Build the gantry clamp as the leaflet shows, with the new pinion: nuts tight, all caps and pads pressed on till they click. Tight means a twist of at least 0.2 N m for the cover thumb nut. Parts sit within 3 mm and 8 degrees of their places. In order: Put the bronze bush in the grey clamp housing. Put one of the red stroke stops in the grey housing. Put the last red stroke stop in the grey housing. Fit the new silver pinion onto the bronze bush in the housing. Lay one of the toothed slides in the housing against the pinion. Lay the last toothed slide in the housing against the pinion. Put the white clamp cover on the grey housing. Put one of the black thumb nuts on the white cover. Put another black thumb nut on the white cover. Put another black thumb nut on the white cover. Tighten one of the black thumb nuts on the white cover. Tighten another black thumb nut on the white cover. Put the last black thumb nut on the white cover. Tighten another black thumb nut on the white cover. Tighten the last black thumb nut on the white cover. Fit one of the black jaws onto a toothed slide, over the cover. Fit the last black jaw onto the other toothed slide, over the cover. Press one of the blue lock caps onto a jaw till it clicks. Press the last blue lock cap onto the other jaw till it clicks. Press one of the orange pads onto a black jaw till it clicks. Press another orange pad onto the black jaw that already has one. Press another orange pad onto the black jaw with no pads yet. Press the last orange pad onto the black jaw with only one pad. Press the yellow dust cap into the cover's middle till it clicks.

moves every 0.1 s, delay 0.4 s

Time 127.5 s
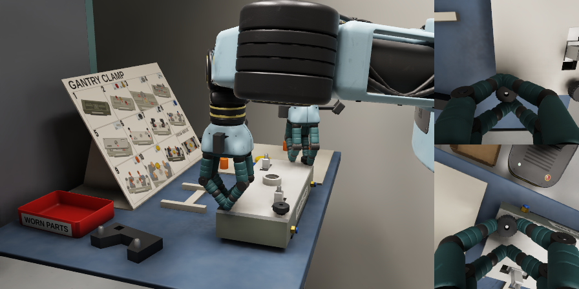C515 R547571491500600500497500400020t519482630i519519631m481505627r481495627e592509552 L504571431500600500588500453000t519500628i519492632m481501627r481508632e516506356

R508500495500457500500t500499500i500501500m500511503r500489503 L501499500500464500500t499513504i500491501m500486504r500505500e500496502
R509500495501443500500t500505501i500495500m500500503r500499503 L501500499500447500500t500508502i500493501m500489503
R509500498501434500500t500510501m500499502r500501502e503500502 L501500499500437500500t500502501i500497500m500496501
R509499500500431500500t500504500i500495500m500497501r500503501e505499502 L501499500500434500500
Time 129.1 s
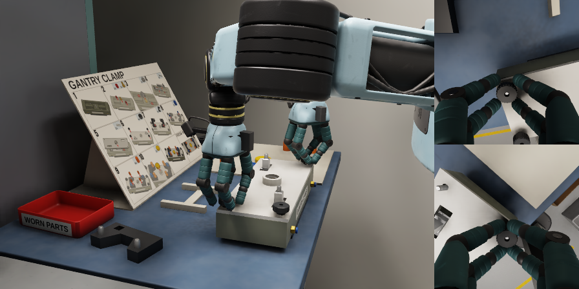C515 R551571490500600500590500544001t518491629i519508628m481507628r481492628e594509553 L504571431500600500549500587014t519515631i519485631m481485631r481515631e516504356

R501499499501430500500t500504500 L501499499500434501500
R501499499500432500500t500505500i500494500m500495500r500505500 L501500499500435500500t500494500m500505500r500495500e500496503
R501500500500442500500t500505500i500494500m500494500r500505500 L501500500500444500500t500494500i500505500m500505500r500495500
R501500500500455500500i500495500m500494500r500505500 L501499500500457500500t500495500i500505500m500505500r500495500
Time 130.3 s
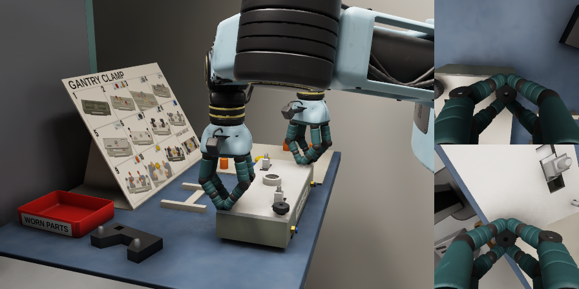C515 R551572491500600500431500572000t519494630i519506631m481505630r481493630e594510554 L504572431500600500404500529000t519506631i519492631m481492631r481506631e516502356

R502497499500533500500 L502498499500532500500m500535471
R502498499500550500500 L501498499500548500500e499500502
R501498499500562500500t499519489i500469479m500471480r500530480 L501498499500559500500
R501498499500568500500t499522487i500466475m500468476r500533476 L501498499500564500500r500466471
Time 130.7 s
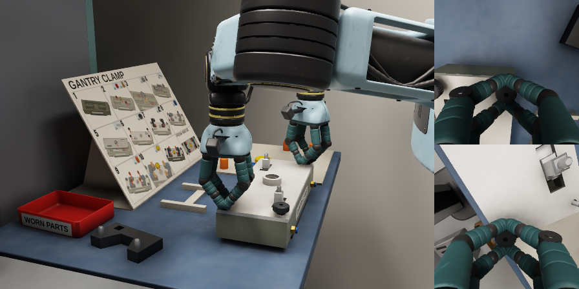C515 R551572491500600500432500573000t519495629i519505630m481504630r481494630e594510554 L504572431500600500405500531000t519503630i519494630m481496630r481502629e516502356

R501498499500570500500t499524485i500464471m500465472r500536472 L502498499500566500500t499477483
R501498499500570500500t499525484i500462469m500464470r500537470e500498500 L502499499500567500500m500536470
R501498499500570501500 L501499499500567500500
R501498499500570501500 L501499499501567500500i500537470e500501500
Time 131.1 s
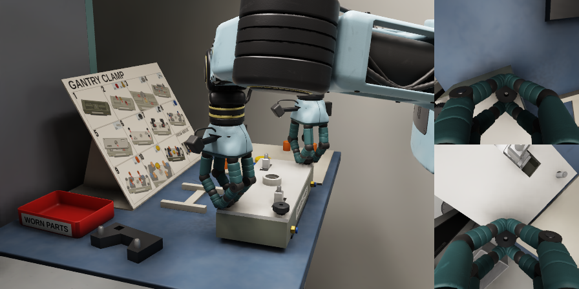C515 R551572491500600500477500597000t519495629i519505631m481504630r481494630e594509553 L504572431500600500431500572000t520501629i519495630m481496630r481502629e516503356

R501498499500570500500 L501498499501567500500t499478485
R500498499500570500500 L501499499501566500500
R500498499500570500500e498496498 L501499499500566500500
R500498499501570500500 L501499499500567500500i500538469e500500499
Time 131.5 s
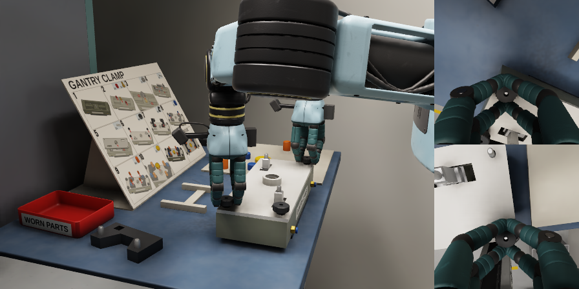C515 R552572491500600500556500583000t519495629i519505631m481504630r481495630e594509554 L504572431500600499503501600000t520500628i519494630m481496630r481502629e516504356

R500498500500570500500 L500499499500567500500
R500498500500570500500 L500499499500567500500m500537469
R500498500500570500500 L500499499500566500500
R500498500500570500500 L501499500500567500500
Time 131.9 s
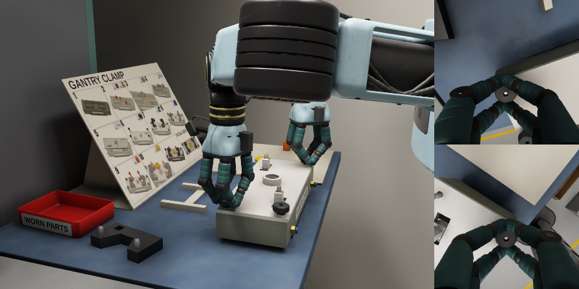C515 R552572491500600500599500514000t519495629i519505631m481504630r481495630e594509554 L504571431500600500573500568000t520500628i519493631m481495631r481503629e516505356

R501498500500570500500 L501499500500567500500
R501498500500570500500 L501499500500567500500e500500499
R501498500500564500500t500522486i500466473m500467474r500534474 L501499500500561500500t499481488i500536472m500534473r500468475
R501498500500553500500t500510494i500481487m500482488r500519488e499497499 L501499500500550500500t499494496i500522486m500520487r500483489
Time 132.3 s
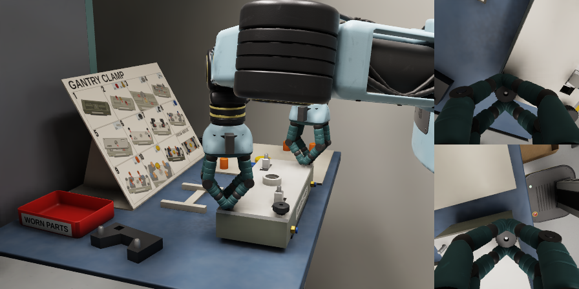C515 R552572490500600500576500436000t519495629i519505631m481504630r481495630e594509553 L504571430500600500600500495000t520500628i519492632m481494631r481503630e516506356

R501498500500530500500t500496500i500502498m500502499r500498499 Lt499509502i500502497m500499498r500503499
R501498500500502500500t499490502i500510501m500510501r500491501 L501499500500502500500t499515503i500494499m500491500r500511501
R501498500500474500500i500509501r500491501 L501499500500475500500
R501498500500452500500i500508501r500492501 L501499499500454500500t499511503i500491502r500509502
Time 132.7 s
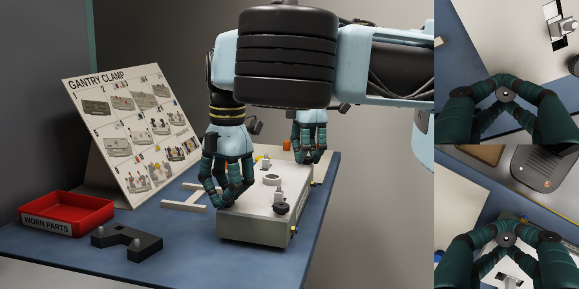C515 R551572490500600500505500400000t519495629i519505631m481504630r481495630e594509553 L504571430500600500567500426000t520500628i519492632m481494631r481503630e516506355

R501500500500439500500 L501500499500441500500t499504501i500495501r500506501e500496501
R501500500500433500500i500501500r500499500 L501500500500436500500t499500500i500498501r500502501
R501500500500431500500e500499500 L501500500500434500500
R501500500500430500500 L501499500500433500500t500499500r500499500
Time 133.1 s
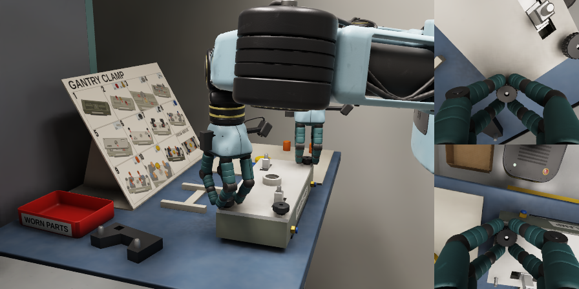C515 R551571491500600500485500401005t519489630i519510630m481510630r481490630e594508553 L504571431500600500552500415002t519510630i519491630m481490630r481509630e516507355

R501499499500430500500 L501499499500433500500i500501500
R501499499500430500500 L501499499500434500500
R501499499500430500500e499498499 L501499499500434500500
R501500500500430500500 L501499500500433500500e500496502
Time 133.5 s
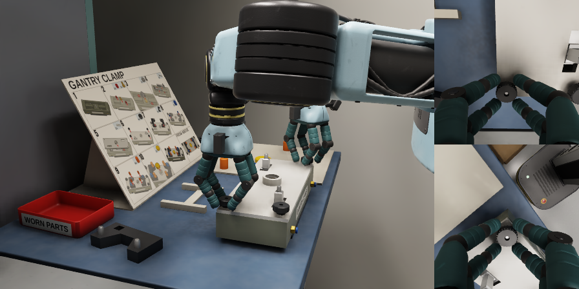C515 R551571491500600500562500421014t518485631i519515631m481515631r481485631e594509553 L504572431500600500597500476014t518515631i519485631m481485631r481515631e516506356

R501500500500430500500 L501499500500433501500
R501499500500430500500 L501499500500433501500
R502500500500430500500 L502500500500434500500
R501499499500430500500 L501500500500434500500e500497502
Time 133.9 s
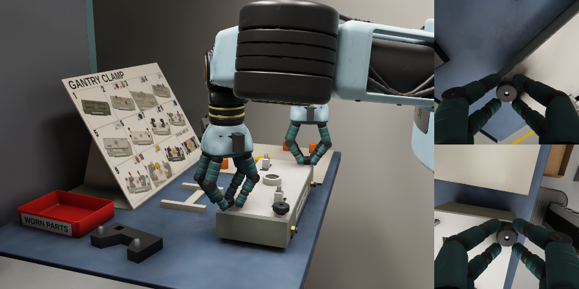C515 R551571491500600500600500493013t518485631i519515631m481515631r481485631e594509553 L504571430501600500585500553013t518515631i519485631m481485631r481515631e516505356

R501500499500430500500 L501500499500434500500
R501499499500430500500 L501499499500433500500
R501499500499430500500t500506500i500495500m500495500r500505500e501499500 L501499500500433500500t500494500i500506500m500505500r500495500
R501499500499430500500 L501499500500433500500e500495503
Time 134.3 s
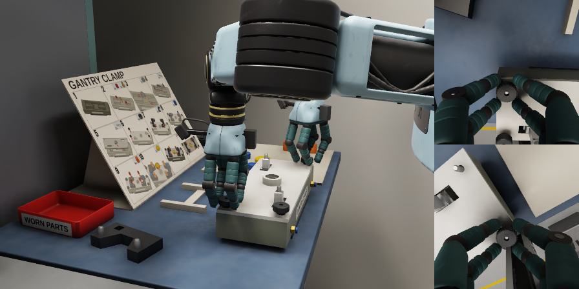C515 R551571491501600500572499570013t518485631i519515631m481515631r481485631e594509553 L504571431500600500521500598013t518515631i519485631m481485631r481515631e516504356

R501500500499437500500t500506500i500495500m500495500 L501500500499440500500t500494500i500506500m500505500r500495500
R501500500500448500500t500506500i500495500m500495500r500505500 L501500500499450500500t500494500i500506500m500505500r500495500
R501500500500464500500t500505500i500495500m500495500r500505500 L501499500500465500500t500499500i500505500m500505500r500495500
R501500500500480500500i500495500m500498500r500505500 L501499499m500505500r500495500
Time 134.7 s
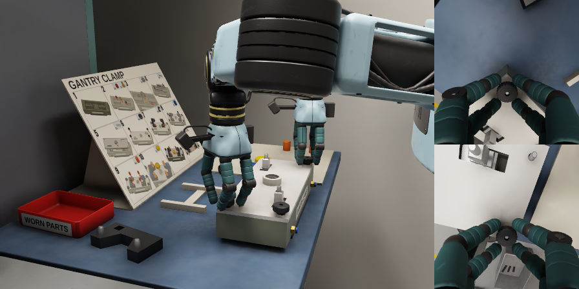C515 R551571490500600501496499600012t518486631i519514631m481514631r481486631e594510553 L504571430500600500445500583011t518514631i519486631m481486631r481514631e516503356

Rt500505497i500493497m500493497r500507497 Lt500492496i500510495m500509496r500492496
Rt500515492i500478488m500479488r500521488 L501500500500498500500t500481491i500523486m500523487r500478487
Rt500521486i500469478m500470479r500530479 L501500500t500477487i500530479m500529480r500471480
Rt499520488i500470480m500472481r500528481 Lt500479488i500529480
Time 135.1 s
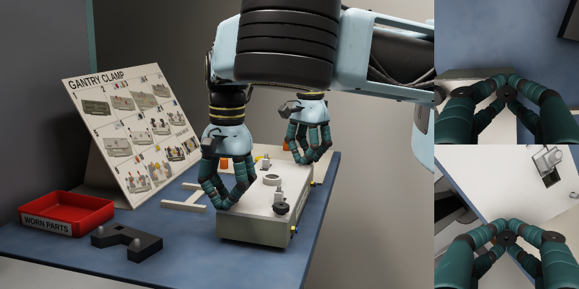C515 R551571491500600500436500577000t519494632i519508631m481508631r481491631e594509553 L504571431500600500406500535000t518508632i519493632m481491631r481508631e516502356

R501499499500502501500i500471481 L501499499500502500500r500473482
R501499499500512501500m500473482 L501499499500512500500
R501499499500525501500 L501499499500524500500
R501499499500542500500 L501499499500541500500m500525483
